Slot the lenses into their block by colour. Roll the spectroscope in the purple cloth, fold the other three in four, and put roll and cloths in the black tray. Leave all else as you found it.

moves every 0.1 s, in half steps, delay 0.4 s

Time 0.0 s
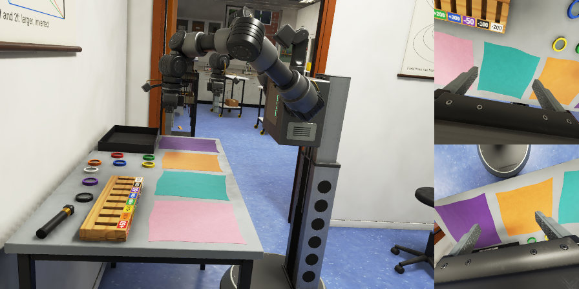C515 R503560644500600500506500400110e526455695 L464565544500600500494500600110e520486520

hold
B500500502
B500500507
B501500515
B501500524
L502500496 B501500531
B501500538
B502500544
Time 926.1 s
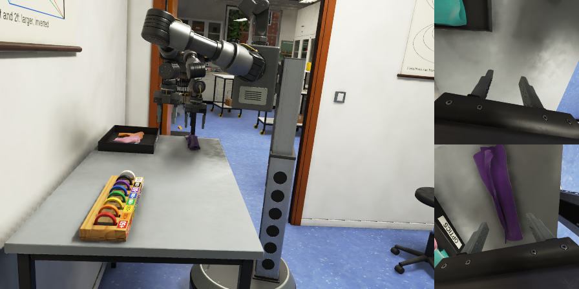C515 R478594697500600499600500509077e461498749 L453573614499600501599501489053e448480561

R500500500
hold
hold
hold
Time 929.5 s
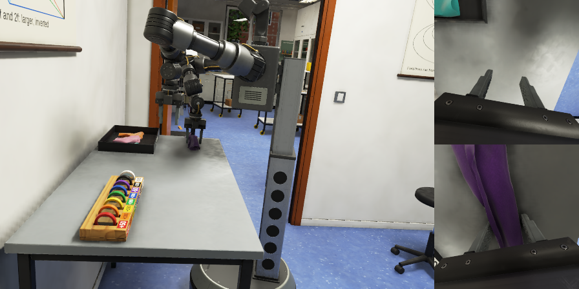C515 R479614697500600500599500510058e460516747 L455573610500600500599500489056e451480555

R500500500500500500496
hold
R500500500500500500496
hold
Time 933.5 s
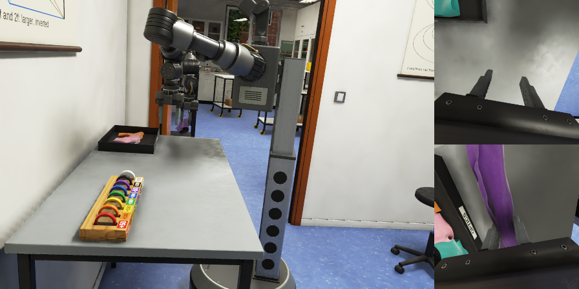C515 R464589693494600500599506510026e461494748 L455573611500600500599500489056e451480555

R453490489499500506500
R453492487499500506500
R453498487499500506500
R451500488499500508500
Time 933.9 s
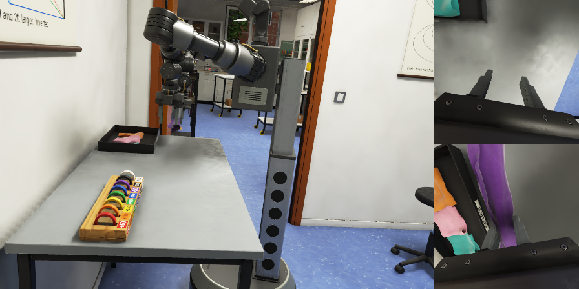C515 R454587691489599499599511510026e461492746 L455573610500600500599500489056e451480555

R451502488499502508500
R453504489499502506500
R453504489499500506500e497498477
R453504489499500506500e497500481
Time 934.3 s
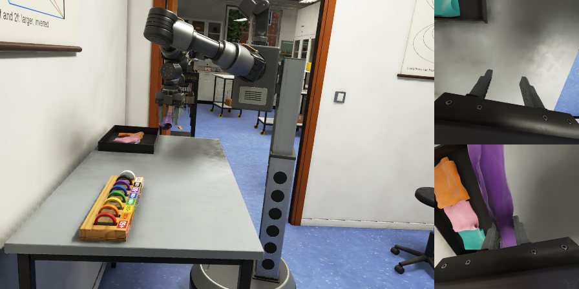C515 R444586688484599498598516510026e460492744 L455573610500600500599500489056e451480555

R452502486499500506500
R453504487499500506500
R456510490499500506500
R465516491
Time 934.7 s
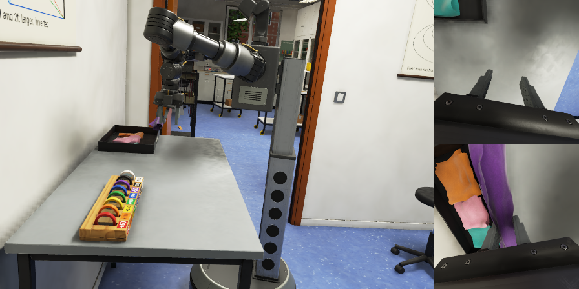C515 R433587686480598498597520509026e459493740 L455573611500600500599500489056e451480555

R475526494
R482534497499500502500
R490534498
R494526499501500503500
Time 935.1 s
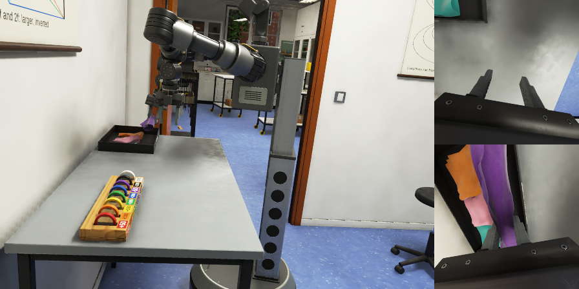C515 R423588683476597498597524509026e459495736 L455573610500600500599500489056e451480555

R497512501
R500504500
hold
hold
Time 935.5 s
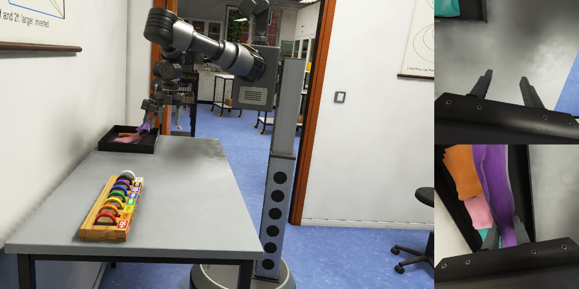C515 R418595682475597497596525509026e458500734 L455573610500600500599500489056e451480555

hold
hold
hold
hold
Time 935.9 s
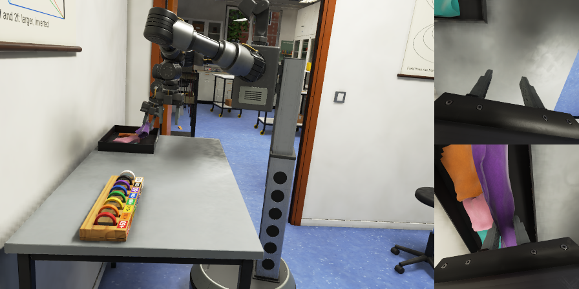C515 R418597682474597498596526509026e458502733 L455573610500600500599500489056e451480555

hold
R500504500
R502508501
R503510499
R502510501
R502512501
R502512501
R500510500
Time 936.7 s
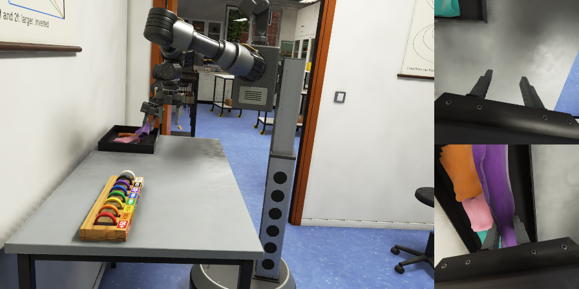C515 R418598682474597498596526509026e458503733 L455573610500600500599500489056e451480555

R500510500
R502510501
R502510501
R502510501
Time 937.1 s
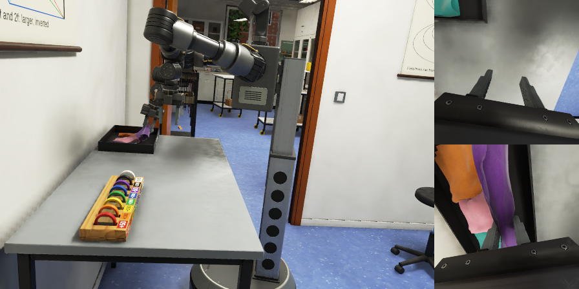C515 R418601682474597498596526509026e458505733 L455573610500600500599500489056e451480555

R502512501
R503512499
R501510498
R500508500
